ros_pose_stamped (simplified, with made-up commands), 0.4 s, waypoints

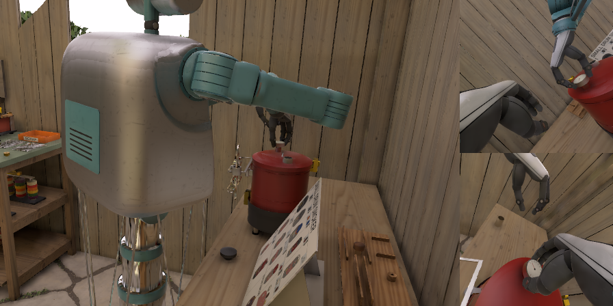R 484 -97 1099, 0 -1 -100, 100 3 0, 35, tips 15 22 124, 21 72 125, 4 72 125. L 592 11 1134, 13 -48 -87, -22 84 -50, 21, tips 15 -29 125, 21 -64 125, 4 -65 125. Base. Camera -530 -832 1401, 70 66 -27, 70 -71 6
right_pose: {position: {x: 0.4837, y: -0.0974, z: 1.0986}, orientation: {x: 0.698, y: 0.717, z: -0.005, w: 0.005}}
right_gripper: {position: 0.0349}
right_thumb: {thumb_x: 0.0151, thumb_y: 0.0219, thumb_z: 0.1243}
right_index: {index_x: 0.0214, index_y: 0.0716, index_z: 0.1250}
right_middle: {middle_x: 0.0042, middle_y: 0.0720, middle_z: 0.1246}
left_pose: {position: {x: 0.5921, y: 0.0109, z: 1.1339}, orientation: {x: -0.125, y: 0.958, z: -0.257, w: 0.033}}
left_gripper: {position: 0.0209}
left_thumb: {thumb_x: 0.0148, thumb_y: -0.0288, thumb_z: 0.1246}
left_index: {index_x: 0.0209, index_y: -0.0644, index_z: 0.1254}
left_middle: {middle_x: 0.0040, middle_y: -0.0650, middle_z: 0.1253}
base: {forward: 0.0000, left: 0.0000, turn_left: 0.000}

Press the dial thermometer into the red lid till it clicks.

right_pose: {position: {x: 0.4836, y: -0.0983, z: 1.0886}, orientation: {x: 0.697, y: 0.717, z: -0.007, w: 0.005}}
right_gripper: {position: 0.0186}
right_thumb: {thumb_x: 0.0201, thumb_y: 0.0669, thumb_z: 0.1042}
right_index: {index_x: 0.0203, index_y: 0.0413, index_z: 0.1138}
right_middle: {middle_x: 0.0041, middle_y: 0.0569, middle_z: 0.1196}
left_pose: {position: {x: 0.5928, y: 0.0105, z: 1.1337}, orientation: {x: -0.125, y: 0.958, z: -0.257, w: 0.033}}
left_gripper: {position: 0.0212}
left_thumb: {thumb_x: 0.0149, thumb_y: -0.0284, thumb_z: 0.1247}
base: {forward: 0.0001, left: 0.0001, turn_left: 0.000}
